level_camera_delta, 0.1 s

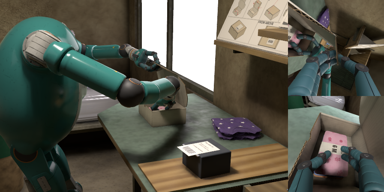R 78 512 1602, -12 65 75, 87 -29 39, 24, tips 0 -21 146, 12 20 147, -12 21 146. L 57 332 1694, 63 15 -76, 35 -93 11, 0, tips 0 9 145, 12 -6 146, -12 -3 146. Base. Camera 571, 0 27 96, 100 0 0

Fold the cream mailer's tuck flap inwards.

R500503500499500500504t500496501i500500500m500500500 L484528497511500466501t500475485i500521489m500517491 B500500500
